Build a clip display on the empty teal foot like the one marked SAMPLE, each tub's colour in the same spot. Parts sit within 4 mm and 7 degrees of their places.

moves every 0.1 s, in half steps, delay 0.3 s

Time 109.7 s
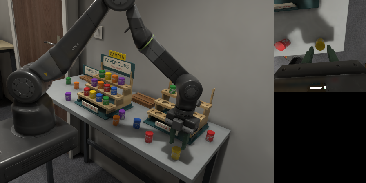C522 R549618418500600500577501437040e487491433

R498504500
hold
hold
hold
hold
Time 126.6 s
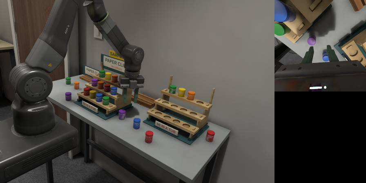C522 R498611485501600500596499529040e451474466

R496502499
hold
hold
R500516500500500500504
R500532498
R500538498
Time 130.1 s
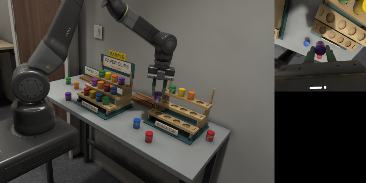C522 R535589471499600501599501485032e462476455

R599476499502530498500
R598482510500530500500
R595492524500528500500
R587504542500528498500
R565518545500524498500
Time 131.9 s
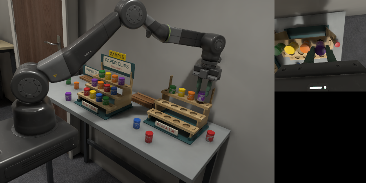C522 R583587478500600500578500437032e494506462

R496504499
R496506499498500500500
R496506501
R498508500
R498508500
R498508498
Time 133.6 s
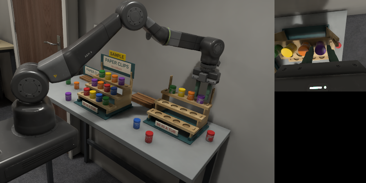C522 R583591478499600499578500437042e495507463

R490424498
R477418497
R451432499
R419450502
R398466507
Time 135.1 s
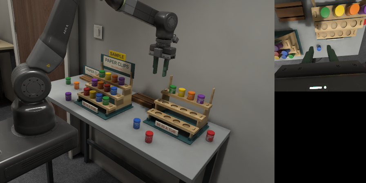C522 R530571487500600499578499437040e454473457

R395512530
R398514532
R398516533
R398520533
R398520533
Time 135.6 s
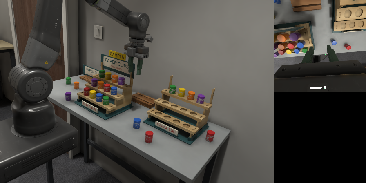C522 R499575496501600500577499437040e433466453

R398522533
R398524533
R400526535
R402528535
R402532535
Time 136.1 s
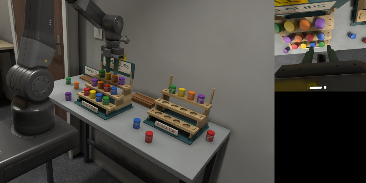C522 R474580505501600500577499437040e425464452

R402534535
R404536535
R404540537
R406546534
R410550534
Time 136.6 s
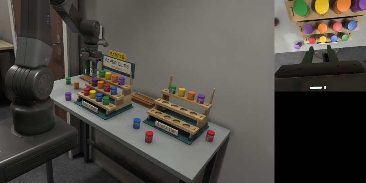C522 R447588514501600500577499437040e418464455

R416558533
R424568530
R439572523
R462568516
R483550509
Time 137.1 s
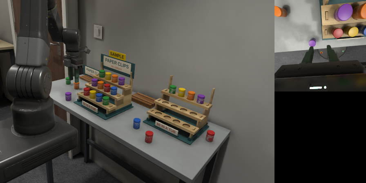C522 R421604524501600500577499437040e408469473

R496522503
R500504498
hold
hold
hold
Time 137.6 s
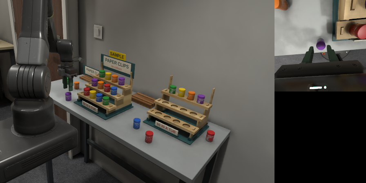C522 R415615526500600500577500437040e405475484

hold
R504500497
R506500497
hold
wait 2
R499516496500500500504
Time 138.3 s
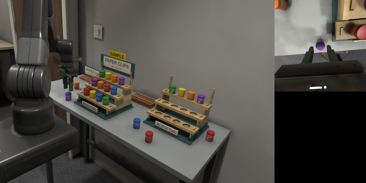C522 R416615526500600500577500437040e405475484

R499532496
R500538498
R500532498
R500518498
hold
hold
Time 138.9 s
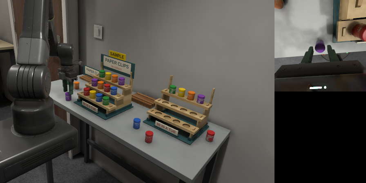C522 R416622526500600500577500437044e404479491

hold
R502500498
hold
hold
hold
R500498498500500500485
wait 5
R502482498
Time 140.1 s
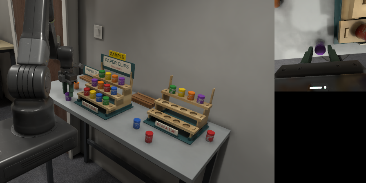C522 R416623526500600500577500437044e404479491

R505452495500500500497
R514424488502500502497
R529410475500500502497
R548412467500502500497
R563422462500500498497
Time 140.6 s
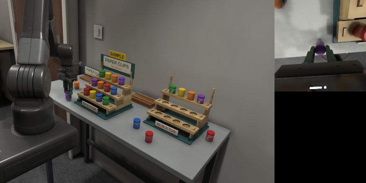C522 R416619525500600500577499437032e405476487

R577434460500500500497
R587446463500500500497
R594456464500500498497
R596464467498500498497
R600470469498500500497
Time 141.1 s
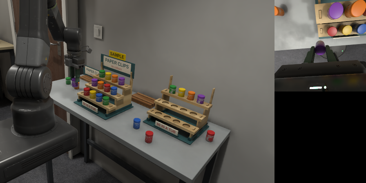C522 R432595516499600501577501436032e414465459

R605474472500500500497
R605480472500500498497
R605486474
R608490476500500498497
R608492478
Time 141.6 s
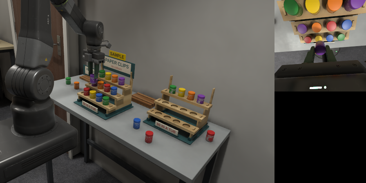C522 R459586508499600501577501437032e421464453

R608494478
R608498478
R610502477
R608504480
R608506482
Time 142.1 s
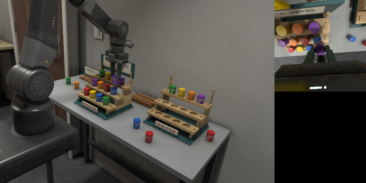C522 R487584501499600501577501437032e433466457

R607510482
R606514480
R604516480
R603520483
R601528485
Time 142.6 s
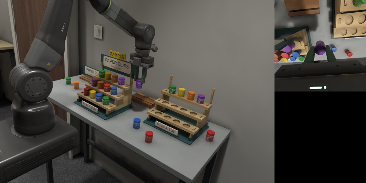C522 R514585496499600501577501437032e448472462

R585536487500498498500
R559540489
R533532493500500498500
hold
R500500500
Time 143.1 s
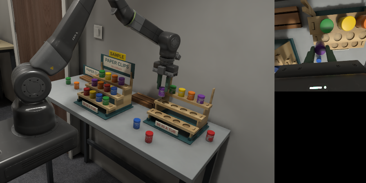C522 R543594492499600500578501437032e471485466

hold
hold
hold
hold
R494498501
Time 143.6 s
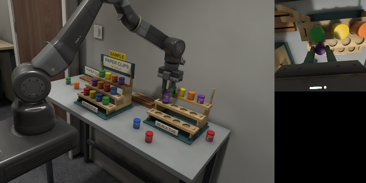C522 R546597491500600500578500437032e472487467

hold
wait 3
R498502498
R496506499
R496510499
R498510500
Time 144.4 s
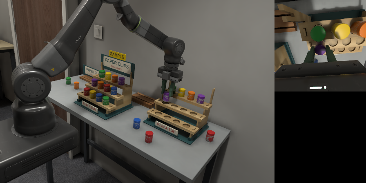C522 R546597491500600500578500437032e472487467

R498510500
R498510498
R498510498
R498508500
R496504501
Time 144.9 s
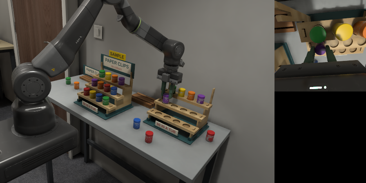C522 R546600491500600500578500437032e473488468

hold
hold
hold
R498500498500500500508
hold
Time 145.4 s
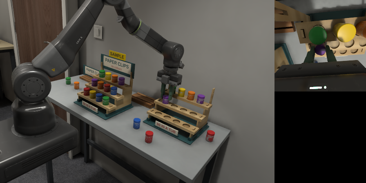C522 R545602491500600500578500437032e474488468

hold
hold
R498480500
R498446500
R484420502
R465408507
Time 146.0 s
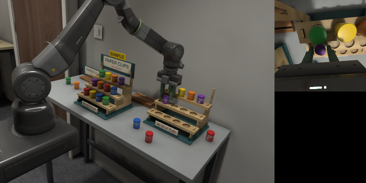C522 R545602491500600500578500437040e474488468

R440414515
R418430520
R405448524
R399462529
R396472534
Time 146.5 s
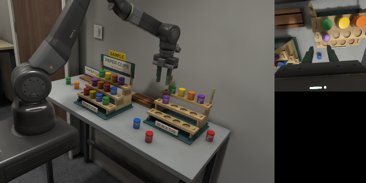C522 R536581494500600500578500437040e462479464

R394480536
R394488538
R397494540
R397498544
R398502546
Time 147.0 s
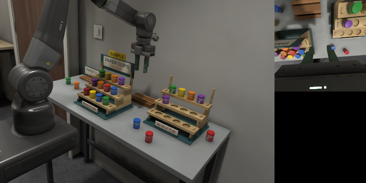C522 R506572504501600500578499437040e439468459

R400506549
R402510551
R403512555
R405516557
R408520558
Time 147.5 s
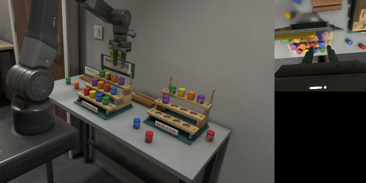C522 R479574517501600500578499437040e427465458

R410522560
R412524562
R414528563
R417532567
R419536567
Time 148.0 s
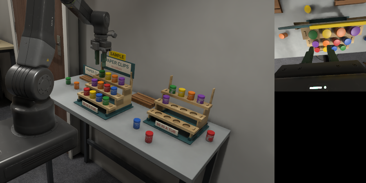C522 R454579533501600499578499437040e420467465

R423538568
R427542568
R431550567
R433556565
R438564562
